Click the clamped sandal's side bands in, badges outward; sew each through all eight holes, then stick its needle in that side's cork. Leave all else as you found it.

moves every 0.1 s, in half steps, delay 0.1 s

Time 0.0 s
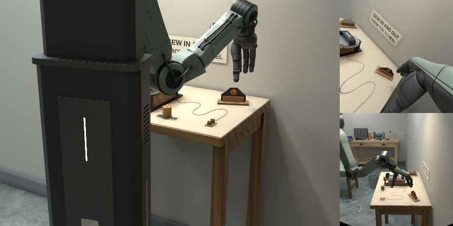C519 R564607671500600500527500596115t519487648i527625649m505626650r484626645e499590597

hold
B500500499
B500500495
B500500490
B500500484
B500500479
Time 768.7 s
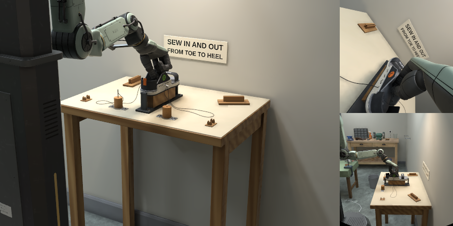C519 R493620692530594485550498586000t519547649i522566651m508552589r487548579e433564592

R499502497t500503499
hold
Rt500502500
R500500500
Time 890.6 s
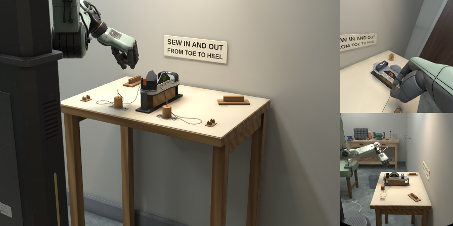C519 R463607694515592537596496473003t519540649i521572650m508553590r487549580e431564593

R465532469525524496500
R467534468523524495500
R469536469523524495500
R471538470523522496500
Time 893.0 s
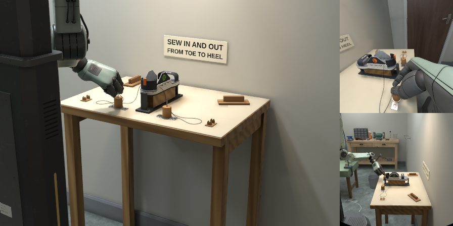C519 R454627684533576556584503446000t520547649i522567651m508553590r487549580e432564587

Rt501506499i501495498m500500498r500500498
Ri501495498m500500496r500500496
hold
Rm500500496r500500497
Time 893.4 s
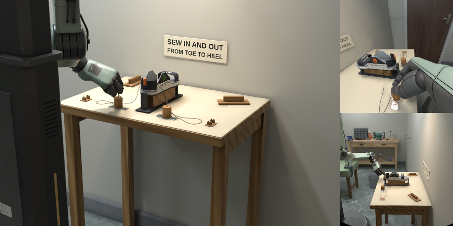C519 R454627684533576556584503446000t519548649i522566651m508553587r487549577e432564587

hold
Rm500500497r500501498
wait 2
R500502500t501509497i501491497r500500499
R499504502t501513496i502487496m501500497r500500497
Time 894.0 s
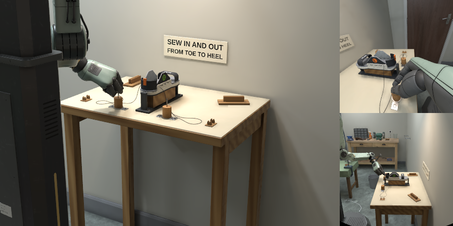C519 R454627684533576556584503446000t519548649i522566651m508553583r487550574e432564587

R499506502
R498508499t501512496m500500496r500501497
Rt501513495i502487495m500500497r500501497
Rm500501497
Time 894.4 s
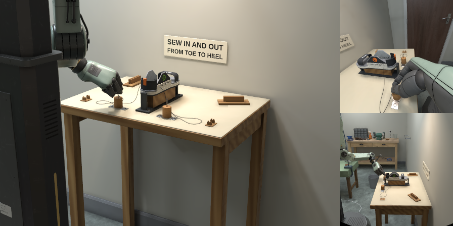C519 R454628685533576556584503446000t520549649i522566651m508553579r487550570e432564588

Rr500501498
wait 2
R501502498
R501500498t501512496i502487496m500500499
Rt501508497i502491497m500500502r500499502
R498500499t500498499i500500499m500497505r500497507
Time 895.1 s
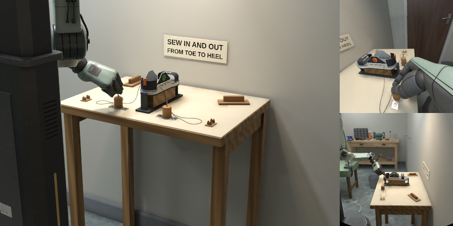C519 R454628685533576556584503446000t519549649i522566650m508554576r487552568e432564588

Rt500492500i499505500m500497510r500499508
R500500500t500492500i499506500m500499509r500500508
Rt500493501i499506500m500500504r500499506
Rt500497500i499503500m500500503
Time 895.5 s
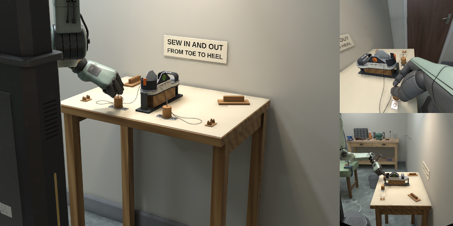C519 R454628685533576556584503446000t519543648i522570650m508551585r487550576e432564588

Ri500501500m499501503
hold
Ri500499500
hold
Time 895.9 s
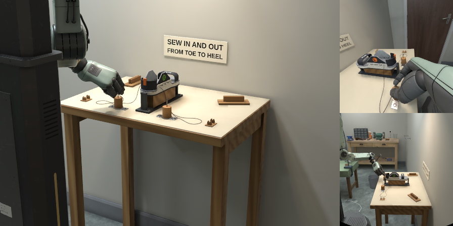C519 R454628685533576556584503446003t519540648i521573650m508552589r487548580e432564588

hold
R499480497
R501462498
R506452506494490499500
R515448515490480497500
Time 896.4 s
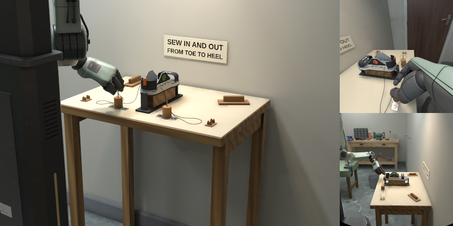C519 R454624684533576556584503446003t519540648i521572650m507552589r487548580e432564586

R520450522489472496500
R523454524484468496500t500498500i500502500
R523456524484468496500t500495501i499505500
R523458524487468495500t500492500i499509499
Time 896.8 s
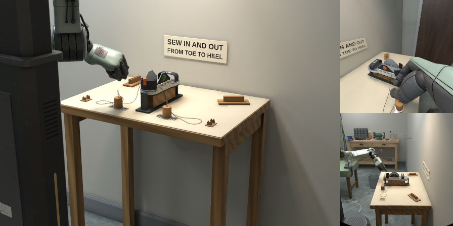C519 R457613689524581553593496464003t519540648i521572650m507552589r487548580e433564582

R525460521487468495500t500490500i499511500
R528464515484468496500t500489500i499512500
R530466512484468496500t500488500i499512500
R532468508486468497500t500488500i499511500
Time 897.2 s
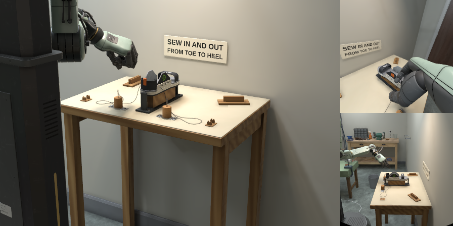C519 R462604693513587548599491489019t519529649i520583650m508553590r487548580e432564580

R532470504486468497500t500488500i499511500
R533474502483468498500t500488500i500511500
R534476500483468498500
R534476500485468499500i500504500
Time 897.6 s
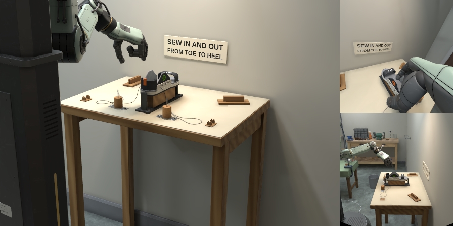C519 R469598694504592539598489515041t519515649i519598650m507552590r487548580e431564579

R535478499485468499500
R536478497483468498500
R535478494483468498500
R534482492483468498500
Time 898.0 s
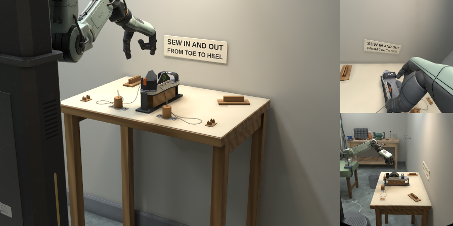C519 R476594694497596529593491537048t519510649i519602650m507552590r487548580e430564582

R533482491483468498500
R533484486483468498500
R533486482483468498500
R532490479485468499500
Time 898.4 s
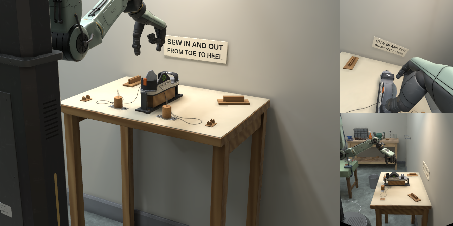C519 R484589691493599514578497562048t519510649i519602650m507552590r487548580e432564588

R530490478486466497500
R530490475484468496500
R529490477483470498500
R527492480485472499500
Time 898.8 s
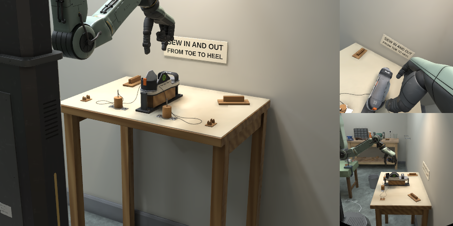C519 R490588686494600502563502578048t519510649i519602650m507552590r487548580e436564593

R516496488491482500500
R505498496
hold
hold
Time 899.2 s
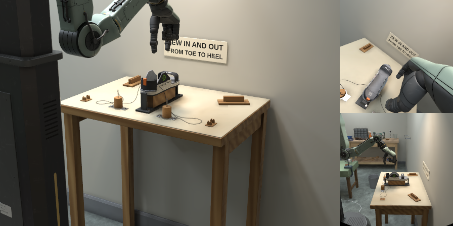C519 R495586682495600493549509587048t519510649i519602650m507552590r487548580e439564597

hold
hold
hold
hold
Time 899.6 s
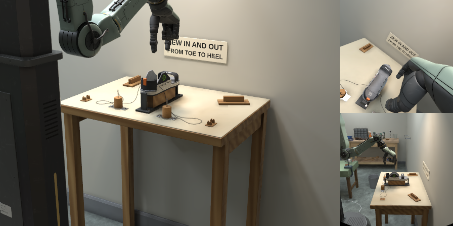C519 R495586682495600492549509587048t519510649i519602650m507552590r487548580e439564597

hold
hold
hold
hold
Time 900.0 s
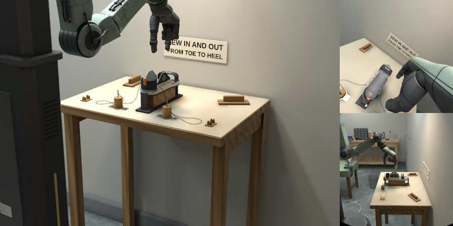C519 R495586682495600492549509587048t519510649i519602650m507552590r487548580e439564597

hold
hold
hold
hold
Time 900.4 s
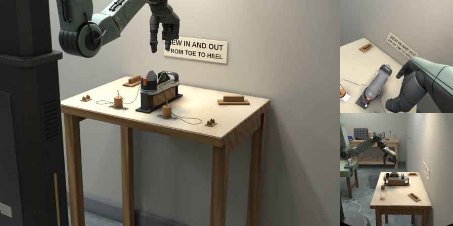C519 R495586682495600492549509587048t519510649i519602650m507552590r487548580e439564597

done
